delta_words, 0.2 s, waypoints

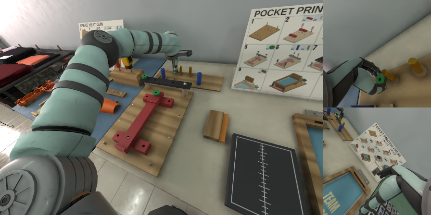R 460 167 89, 0 100 0, 26 0 96, 81, tips 13 -10 103, 18 89 104, 3 90 105. L 19 368 625, 0 100 -1, 0 -1 -100, 22, tips 12 -21 104, 20 -56 105, 6 -55 105. Base. Head 36 35. Camera 1251, -11 72 68, 99 16 0

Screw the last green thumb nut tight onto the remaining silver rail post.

R right 0t500500500i500500500m500500500 L right 1 up 14 near 1 close 15t501487497i499508498m500506498 B500500500
